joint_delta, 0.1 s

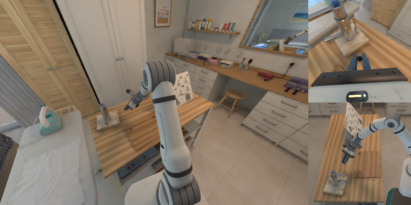R joints 2 32 106 70 43 62, 655 118 121, 33 63 -70, 88 -48 -1, 14. Torso joints 501. Base. Camera 3 120 683, 72 -27 -64, -35 -94 0

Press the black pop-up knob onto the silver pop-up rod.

R472549369410581568486 B500500500
